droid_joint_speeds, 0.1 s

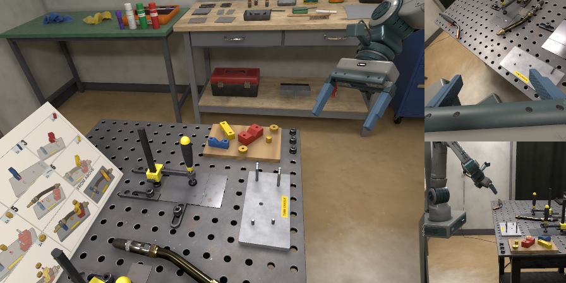R joints 37 3 0 121 46 81 69, 403 -58 280, 22 72 -65, 86 -46 -21, 110. Torso joints 513. Base. Camera 390 492 626, 40 -67 -62, -89 -46 -8

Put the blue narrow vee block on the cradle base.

[-0.24, 0.48, 0.03, -0.48, -0.28, -0.71, 0.96, 0.00, 0.000, 0.000, 0.000, 0.01]
